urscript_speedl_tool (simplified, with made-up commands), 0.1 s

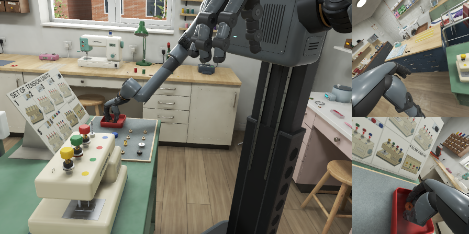R -286 563 1218, -3 100 2, -86 -3 51, 20, tips 17 27 123, 25 63 125, 6 63 125, -14 43 57. L 83 55 394, 0 100 0, 78 0 62, 96, tips 17 13 122, 29 -106 123, 6 -107 125, -18 -107 121. Camera 597, 2 40 92, 100 -6 0

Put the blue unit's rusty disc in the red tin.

right: speedl(in_tool([0.003, 0.004, 0.005, 0.00, 0.00, 0.00]), a=5)
right: rq_move(204)
right: set_thumb([-0.001, -0.032, 0.001])
right: set_index([0.000, 0.030, 0.000])
right: set_middle([0.000, 0.020, 0.000])
right: set_ring([0.000, 0.000, 0.000])
left: speedl(in_tool([0.000, 0.000, 0.000, 0.00, 0.00, 0.00]), a=5)
left: rq_move(0)
left: set_thumb([0.000, 0.000, 0.000])
left: set_index([0.000, 0.000, 0.000])
left: set_middle([0.000, 0.000, 0.000])
left: set_ring([0.000, 0.000, 0.000])
